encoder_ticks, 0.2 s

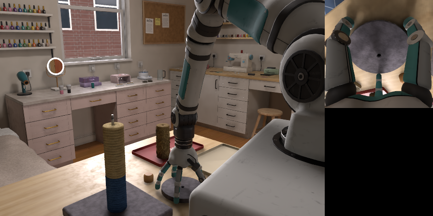R joints 35 59 98 2 24 -38, 476 -276 21, 1 0 -100, 100 2 1, 158, tips 0 -88 147, 83 -27 147, 51 71 147, -51 71 147, -83 -27 147. Torso joints 803. Camera 22 453 519, 58 -78 -25, -80 -60 -1
2443,2720,3163,2069,2316,1621,158,0,-88,147,83,-27,147,51,71,147,-51,71,147,-83,-27,147,803

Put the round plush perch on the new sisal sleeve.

2443,2728,3160,2069,2310,1622,152,0,-84,146,81,-26,147,49,68,146,-50,69,147,-79,-26,146,803
